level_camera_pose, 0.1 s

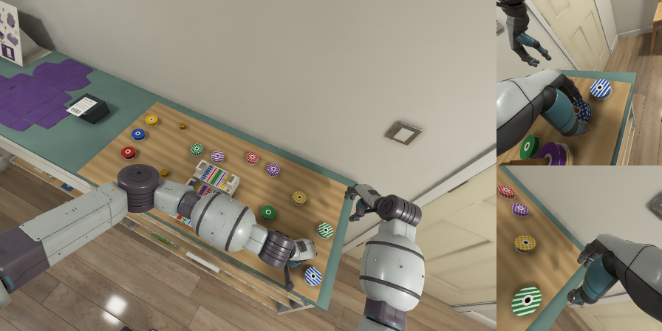R 498 822 397, 0 100 0, 11 0 99, 73, tips 22 11 154, 30 104 154, 5 105 155. L 264 883 207, 1 100 0, -93 1 -38, 56, tips 21 -20 153, 30 -95 155, 5 -96 154. Base. Camera 944, 9 82 57, 99 -10 0
R625706349500600500511500599073t500500500i500500500m500500500 L566721302501600500407501462056t500500500i500500500m500500500 B500500500

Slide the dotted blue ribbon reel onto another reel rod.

R624705349500600500511500599073 L566711302501600500407501462069t500508500i500492500m500492500
